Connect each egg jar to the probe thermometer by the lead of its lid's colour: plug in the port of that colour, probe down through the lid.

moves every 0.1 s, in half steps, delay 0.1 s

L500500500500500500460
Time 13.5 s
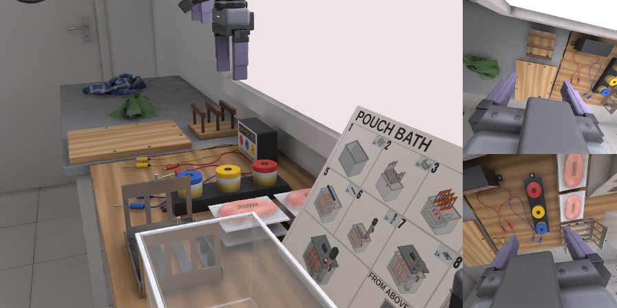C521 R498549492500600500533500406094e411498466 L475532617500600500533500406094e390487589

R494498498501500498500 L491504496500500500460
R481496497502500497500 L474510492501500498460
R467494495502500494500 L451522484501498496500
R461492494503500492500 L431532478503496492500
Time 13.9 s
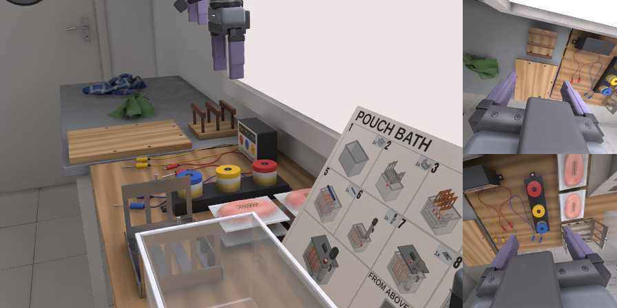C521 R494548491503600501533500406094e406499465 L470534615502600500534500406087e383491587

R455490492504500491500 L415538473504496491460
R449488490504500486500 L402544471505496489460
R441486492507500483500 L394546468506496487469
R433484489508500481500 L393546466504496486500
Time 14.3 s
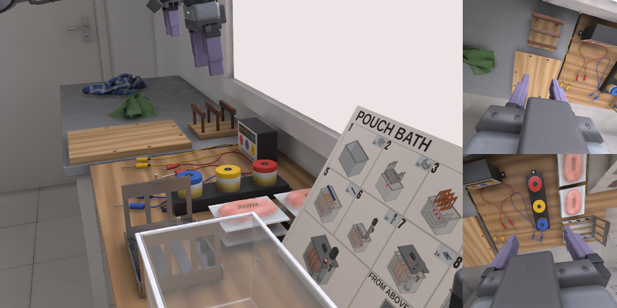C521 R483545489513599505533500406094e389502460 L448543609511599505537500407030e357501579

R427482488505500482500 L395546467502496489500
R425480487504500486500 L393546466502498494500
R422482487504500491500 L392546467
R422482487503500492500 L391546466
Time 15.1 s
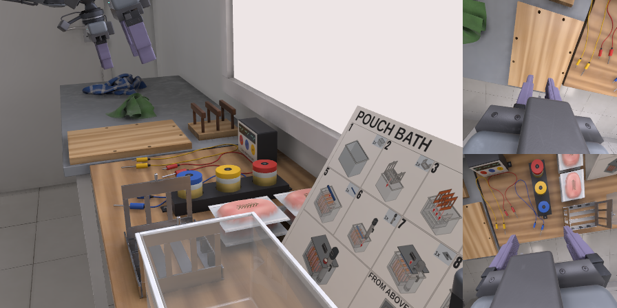C521 R452537483526596509533500406094e354496444 L401563594516598506538500408028e306494565

R469494496 L440526482e447470494
R476494493 L461518486e468480491
R485496497 L479510491e483490496
L491502499e493496500
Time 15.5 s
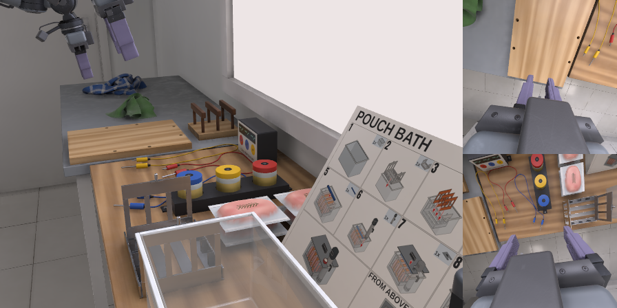C521 R446536483526596509533500406094e350494440 L391568591516598506538500408028e298489564

Le498500499
hold
hold
B502498501
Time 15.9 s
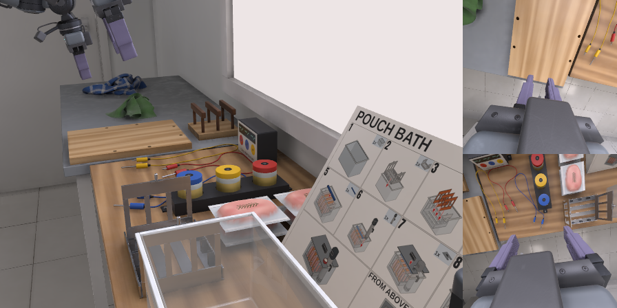C521 R446536483526596509533500406094e350494440 L391567591516598506538500408028e298489564

B506492502
B511484505
B517477507
B523470510
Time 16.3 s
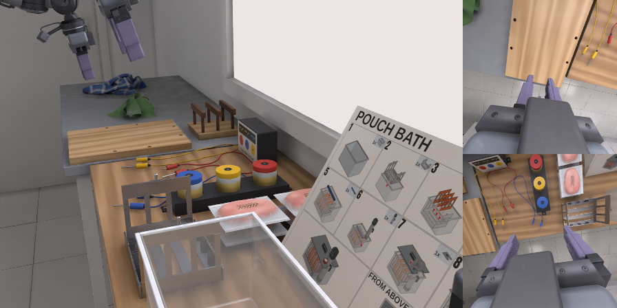C521 R453536480526596509535500406094e358494435 L396567587516599506540500408028e303489559

B528464512
B532458513
B535454514
B538451515
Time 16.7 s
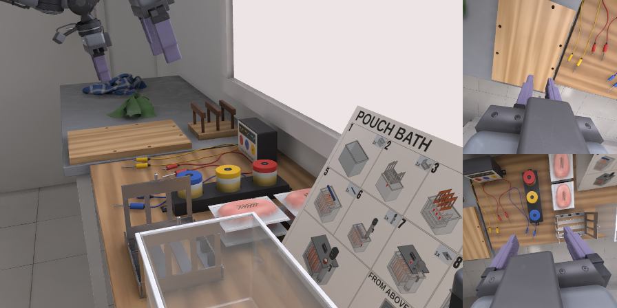C521 R473536471526596510538500408094e380494423 L412567576516598507543500410028e321489544

B540449516
B541447517
B541447517
B540449517
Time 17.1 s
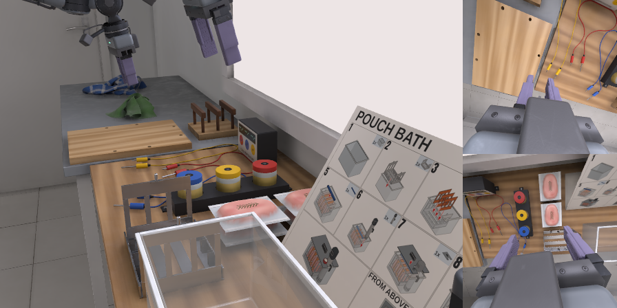C521 R501536462525596512543500410094e410494409 L434567563515598508548499412028e344489527

B538451516
B535454515
R498500499 B532458513
B528464511
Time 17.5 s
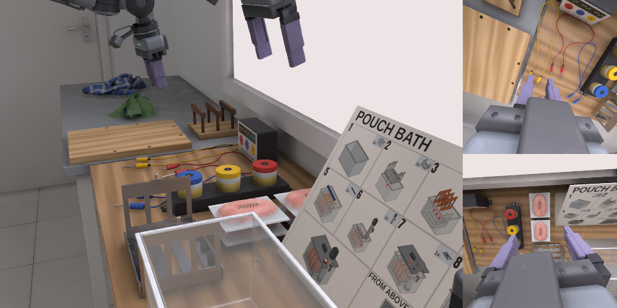C521 R525536454524596513547500412094e436494398 L454567553515598509552500415028e366489512

B523470510
B518476508
B512483505
B507491503
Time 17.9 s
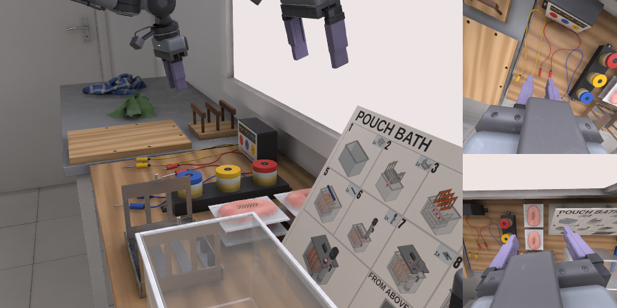C521 R538536451524596513549500413094e451494392 L465567547515598509554499416028e377489505

hold
L499500502
hold
hold
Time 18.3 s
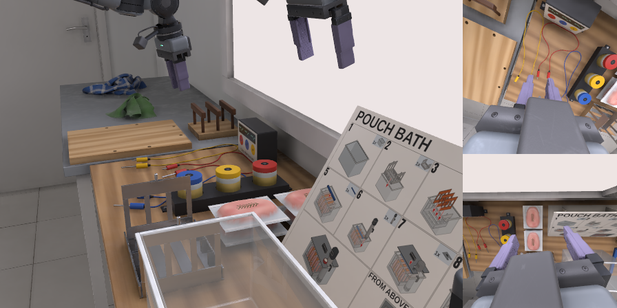C521 R539536451524596514550500413094e452494392 L465567547515599509554500416028e378489505

hold
hold
R500504500 L500504500
R500516500e500516500 L500516500e500516500
R500526500e500530500 L500526500e500530500
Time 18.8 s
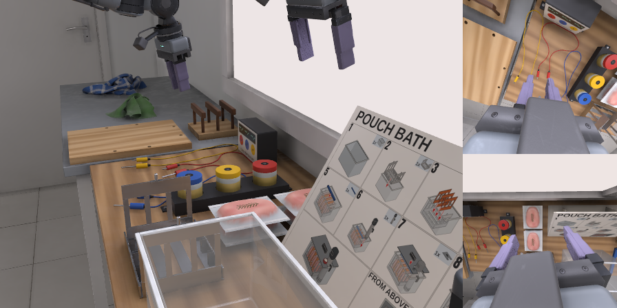C521 R539538451524596514550500413094e452495392 L465569547515598509554500416028e378490505

R500528500e500532500 L500528500e498532499
R500518500e500520500 L500518500e500520500
R500506500
hold
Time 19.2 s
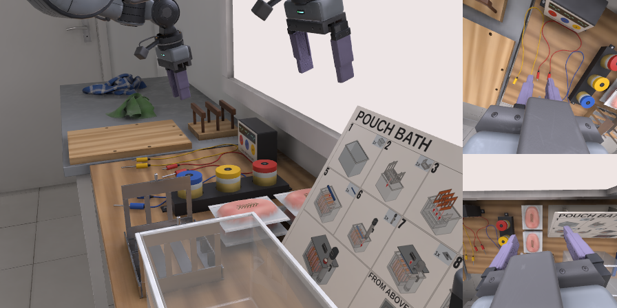C521 R539542451524596514550500413094e452500392 L465573547515599509554500416028e378495505

hold
hold
hold
L498516499
L497536498
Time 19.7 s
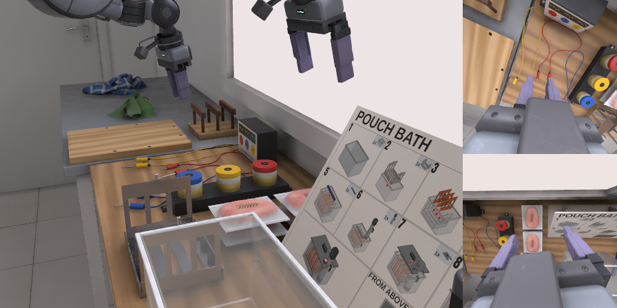C521 R539542451524596514550500413094e452500392 L465574547515598509554500416028e378495505

L496558495496498507500
L493572493489498517500
L488578490478498533500
L482578488466496552500
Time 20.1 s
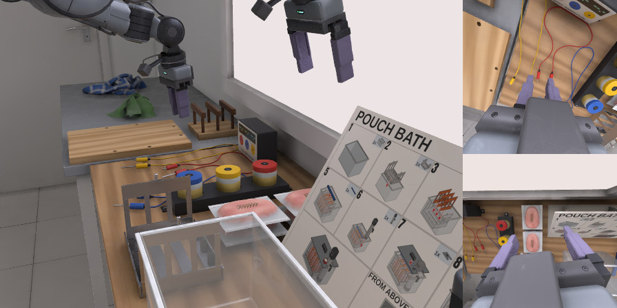C521 R539542451524596514550500413094e452500392 L463590546501600500555500417028e388501507

L483572486462496558500
L484564485462498558500
L484554487467500550500
L489544491475500538500
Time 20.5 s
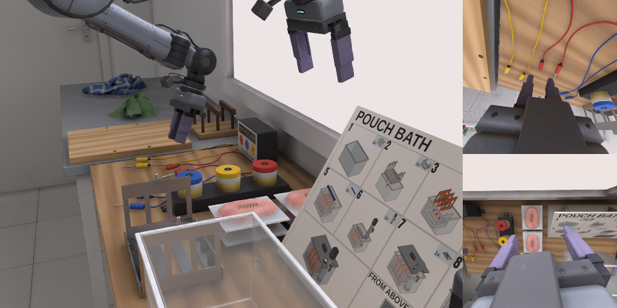C521 R539542451524596514550500413094e452499392 L459605543461588473557500418028e416508518

L492534495482498527500
L495522497490498515500
L497512498
hold
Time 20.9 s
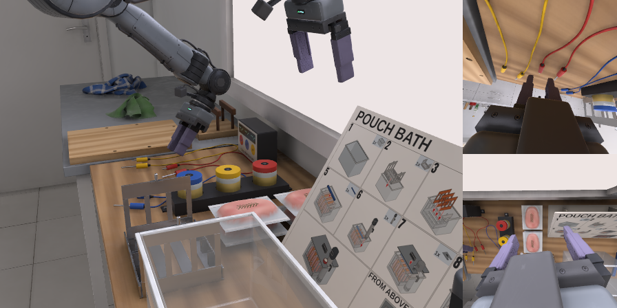C521 R539542451524596514550500413094e452499392 L458610542450579465558500418028e427508525

hold
hold
hold
L497508498
L495516497
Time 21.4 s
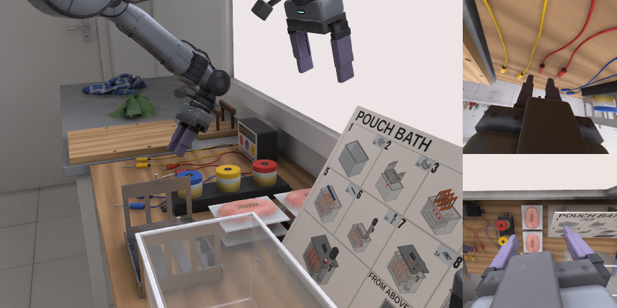C521 R539542451524596514550500413094e452500392 L458610541450579465558500418028e427508525

L493522496
L493526496
L493526496
L495522497
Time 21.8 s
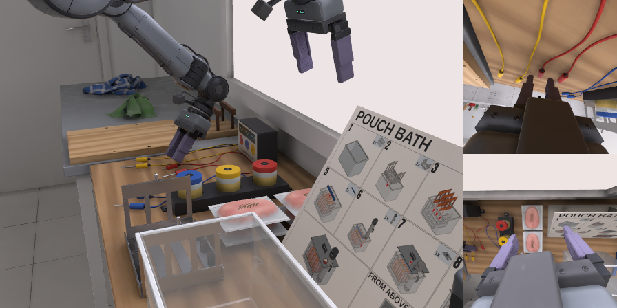C521 R539542451524596514550500413094e452500392 L457616540450579465558500418028e430508527

L497514498
L498508499
L498504499
hold
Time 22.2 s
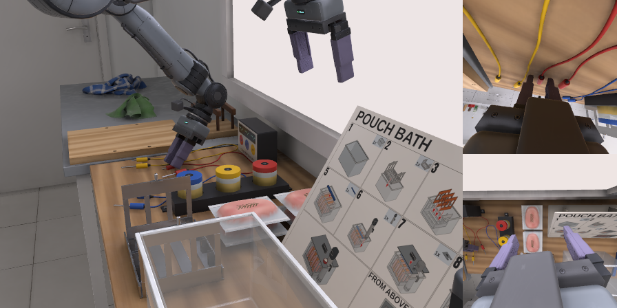C521 R539542451524596514550500413094e452500392 L456618540450579465558500418028e432508528

hold
L500500500500500500472
hold
hold
hold
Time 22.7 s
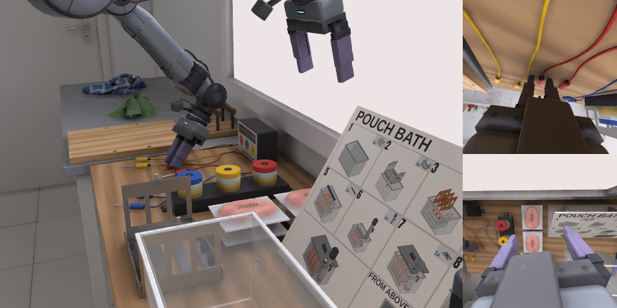C521 R539542451524596514550500413094e452500392 L456618540450579465558500418011e432508528

hold
hold
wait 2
L503486502501502496500
L508472505502506489500
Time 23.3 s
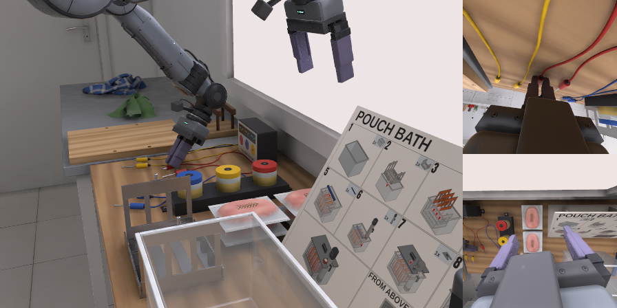C521 R539542451524596514550500413094e452500392 L457617540451580466557500418011e430508527

L507468504500522478500
L510468507497542465500
L511468512495562453500
L516468515495574449500
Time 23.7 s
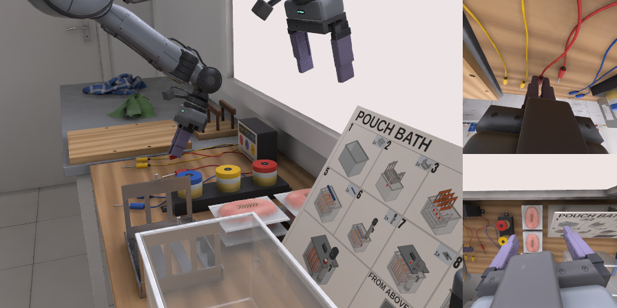C521 R539542451524596514550500413094e452500392 L459610542464591477528487405011e414508520

L520470518499580451500
L523472520505584453500
L523476523510586456500
L525482524512586460500
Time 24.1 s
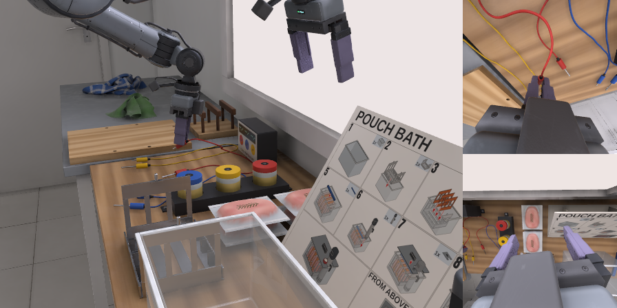C521 R539542451524596514550500413094e452500392 L464603546490599496460492409011e395504527

L528488526516586465500e446464604
L527494528521588468500e462458609
L527498528527588470500e480458607
L528502530532586473500e494462592
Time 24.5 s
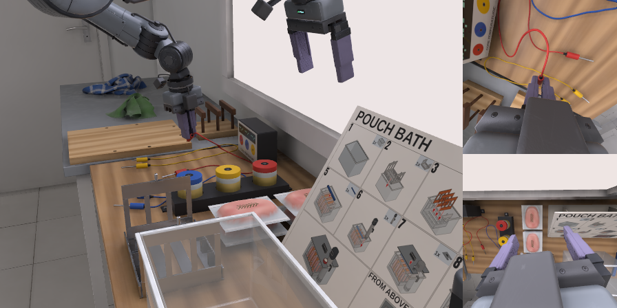C521 R539542451524596514550500413094e452499392 L470602551517598509413519455011e387496551

L530504531537586476500e508470572
L531504530540584479500
L530506527545582482500
L531508525550582485500
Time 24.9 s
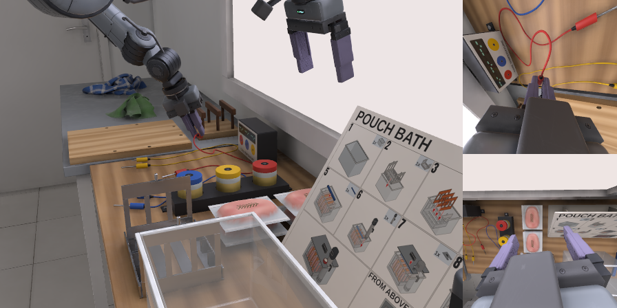C521 R539542451524596514550500413094e452499392 L476603557542589519410537525011e390491563

L533510522553580489500
L537514520554578495500
L541520515553578504500
L542524513547572512500
